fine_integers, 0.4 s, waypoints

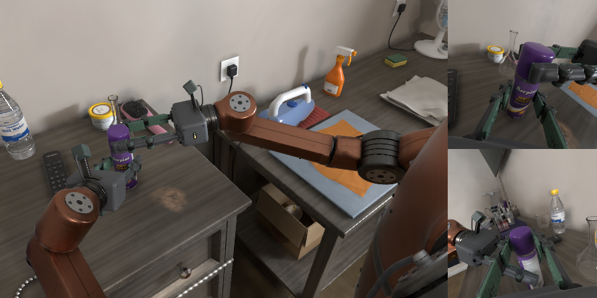R 668 299 144, 37 92 -9, 93 -38 1, 46. L 672 303 70, 66 -64 -39, -69 -72 0, 45. Camera 61 516 657, 58 -48 -66, -62 -79 3
66758,29888,14417,-15622,-10597,-14359,4566,67170,30277,7043,21502,-8713,14306,4526

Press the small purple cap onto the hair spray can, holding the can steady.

66779,29948,14470,-15739,-10664,-14281,3624,67127,30219,7104,21500,-8700,14279,3570
